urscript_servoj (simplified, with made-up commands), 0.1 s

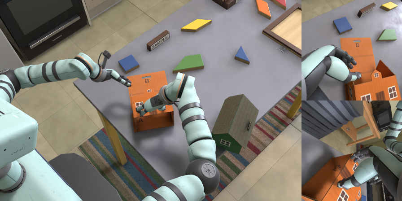R joints 69 25 -62 71 -99 92 53, 446 31 131, 16 24 -96, -82 57 0, 64, tips 12 4 105, 17 81 105, 4 81 105. L joints 26 52 -29 119 71 -86 165, 470 181 138, 37 -78 -50, -38 -62 69, 19, tips 12 -23 104, 18 -55 106, 3 -55 105. Torso joints 408. Base. Camera 77 -411 1115, 34 41 -85, 69 -72 -7
right: servoj([1.2046, 0.4302, -1.0781, 1.2405, -1.7247, 1.6052, 0.9332])
right: rq_move(51)
right: set_thumb([0.012, 0.004, 0.105])
right: set_index([0.017, 0.081, 0.105])
right: set_middle([0.004, 0.081, 0.105])
left: servoj([0.4552, 0.8992, -0.5136, 2.0773, 1.2361, -1.5074, 2.8837])
left: rq_move(194)
left: set_thumb([0.012, -0.023, 0.104])
left: set_index([0.018, -0.055, 0.106])
left: set_middle([0.003, -0.055, 0.105])
set_torso([0.408])
set_base([0.000, 0.000, 0.0000])

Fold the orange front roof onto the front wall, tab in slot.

right: servoj([1.1993, 0.4288, -1.0613, 1.2494, -1.7365, 1.5711, 1.0098])
right: rq_move(36)
right: set_thumb([0.012, -0.001, 0.105])
right: set_index([0.018, 0.080, 0.105])
right: set_middle([0.004, 0.080, 0.105])
left: servoj([0.3742, 0.9169, -0.4638, 1.9857, 1.2080, -1.3403, 2.6987])
left: rq_move(193)
left: set_thumb([0.012, -0.023, 0.105])
left: set_index([0.018, -0.056, 0.106])
left: set_middle([0.003, -0.054, 0.105])
set_base([0.000, 0.000, -0.0002])
